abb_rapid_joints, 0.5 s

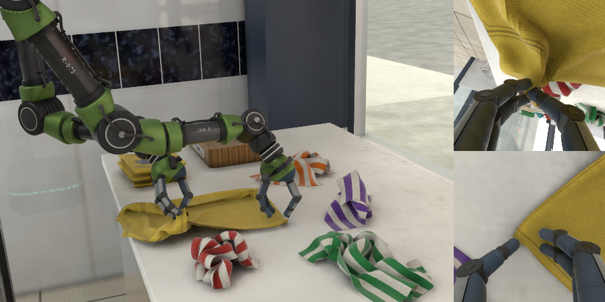R joints -8 21 67 -32 -63 -124, 644 -200 35, 0 0 -100, -77 64 0, 26, tips 0 -22 145, 12 21 147, -12 21 146. L joints -49 -4 98 -15 -46 -94, 381 -194 79, 0 -72 -69, 96 18 -19, 0, tips 0 5 146, 12 -6 146, -12 -5 147. Torso joints 721. Base. Camera 137 -1485 644, 27 91 -30, 95 -30 -5
T_ROB_R: MoveAbsJ [-7.6,21.3,66.8,-32.4,-62.6,-124.0], vmax, fine, tool0;
T_ROB_R: g_MoveTo 26.3;
T_ROB_R: Set_thumb [0.0,-22.1,145.3];
T_ROB_R: Set_index [11.5,21.4,147.1];
T_ROB_R: Set_middle [-11.5,21.2,146.3];
T_ROB_L: MoveAbsJ [-49.1,-4.4,97.6,-14.8,-45.7,-93.7], vmax, fine, tool0;
T_ROB_L: g_MoveTo 0.0;
T_ROB_L: Set_thumb [0.0,5.1,145.9];
T_ROB_L: Set_index [11.5,-6.0,146.0];
T_ROB_L: Set_middle [-11.5,-4.6,147.2];
Set_torso [721.3];
Set_base [0.0,0.0,0.0];

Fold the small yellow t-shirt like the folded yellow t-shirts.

T_ROB_R: MoveAbsJ [-7.5,21.1,65.9,-32.8,-61.4,-123.3], vmax, fine, tool0;
T_ROB_R: g_MoveTo 26.1;
T_ROB_R: Set_thumb [0.0,-22.6,145.3];
T_ROB_R: Set_middle [-11.5,21.3,146.2];
T_ROB_L: g_MoveTo 0.3;
T_ROB_L: Set_thumb [0.0,-20.7,130.0];
T_ROB_L: Set_index [11.5,12.0,137.4];
T_ROB_L: Set_middle [-11.5,16.1,136.4];
